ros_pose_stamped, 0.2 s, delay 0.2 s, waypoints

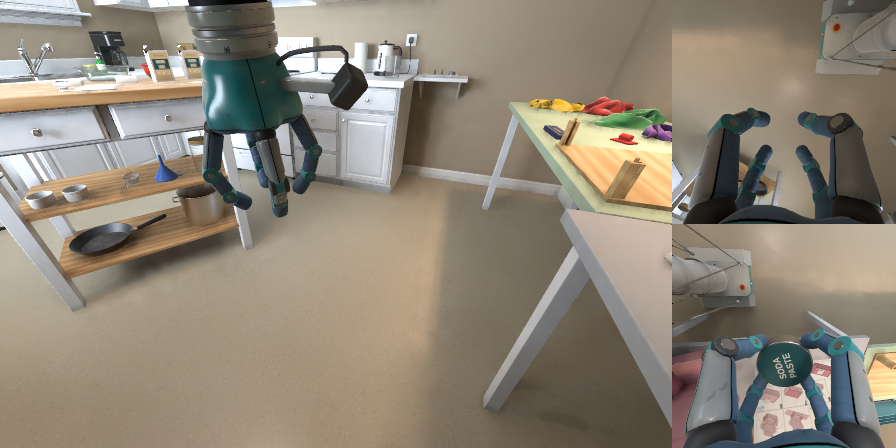R 379 -106 1147, 14 0 -99, 70 -70 10, 52, tips 0 -32 123, 33 0 123, 0 33 123, -32 0 123. L 379 190 985, 14 1 -99, -70 -71 -11, 44, tips 0 29 123, 29 0 123, 0 -29 123, -29 0 123. Base. Head 21 33. Camera 158 32 1113, 78 30 -54, 36 -93 0
right_pose: {position: {x: 0.3795, y: -0.1058, z: 1.1465}, orientation: {x: 0.921, y: 0.384, z: 0.065, w: 0.026}}
right_gripper: {position: 0.0516}
right_thumb: {thumb_x: 0.0000, thumb_y: -0.0317, thumb_z: 0.1229}
right_index: {index_x: 0.0329, index_y: 0.0000, index_z: 0.1228}
right_middle: {middle_x: 0.0000, middle_y: 0.0333, middle_z: 0.1228}
right_ring: {ring_x: -0.0322, ring_y: 0.0000, ring_z: 0.1228}
left_pose: {position: {x: 0.3794, y: 0.1897, z: 0.9845}, orientation: {x: -0.922, y: 0.381, z: -0.062, w: 0.032}}
left_gripper: {position: 0.0445}
left_thumb: {thumb_x: 0.0000, thumb_y: 0.0292, thumb_z: 0.1232}
left_index: {index_x: 0.0289, index_y: 0.0000, index_z: 0.1230}
left_middle: {middle_x: 0.0000, middle_y: -0.0286, middle_z: 0.1234}
left_ring: {ring_x: -0.0289, ring_y: 0.0000, ring_z: 0.1231}
base: {forward: 0.0000, left: 0.0000, turn_left: 0.000}
head: {pan: 0.365, tilt: 0.576}

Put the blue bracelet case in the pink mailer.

right_pose: {position: {x: 0.3819, y: -0.1058, z: 1.1460}, orientation: {x: 0.921, y: 0.383, z: 0.064, w: 0.025}}
right_gripper: {position: 0.0368}
right_thumb: {thumb_x: 0.0000, thumb_y: -0.0194, thumb_z: 0.1194}
right_index: {index_x: 0.0159, index_y: -0.0010, index_z: 0.1170}
right_middle: {middle_x: 0.0020, middle_y: 0.0163, middle_z: 0.1178}
right_ring: {ring_x: -0.0162, ring_y: -0.0010, ring_z: 0.1178}
left_pose: {position: {x: 0.3805, y: 0.1895, z: 0.9842}, orientation: {x: -0.921, y: 0.383, z: -0.064, w: 0.034}}
left_gripper: {position: 0.0453}
left_thumb: {thumb_x: 0.0000, thumb_y: 0.0297, thumb_z: 0.1231}
left_index: {index_x: 0.0290, index_y: 0.0000, index_z: 0.1229}
left_middle: {middle_x: 0.0000, middle_y: -0.0287, middle_z: 0.1233}
left_ring: {ring_x: -0.0290, ring_y: 0.0000, ring_z: 0.1230}
base: {forward: 0.1036, left: 0.0000, turn_left: 0.000}
head: {pan: 0.360, tilt: 0.575}
